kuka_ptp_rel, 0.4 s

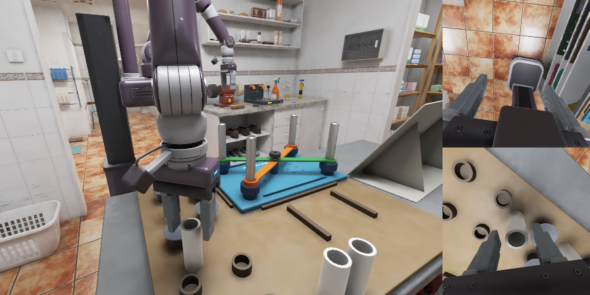R joints 103 56 10 94 0 20 -149, -35 -595 951, 0 1 -100, -73 69 1, 54. L joints -1 22 15 104 0 39 1, 438 179 1137, 0 0 -100, 0 -100 0, 94. Torso joints 874. Base. Camera -108 -884 1192, 40 86 -32, 90 -43 -2

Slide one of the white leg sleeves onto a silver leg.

R: PTP_REL {A1 0.00, A2 1.78, A3 0.47, A4 -1.16, A5 0.18, A6 -1.11, A7 -0.36}
L: PTP_REL {A1 0.04, A2 0.02, A3 0.00, A4 -0.01, A5 0.02, A6 0.00, A7 -0.05}
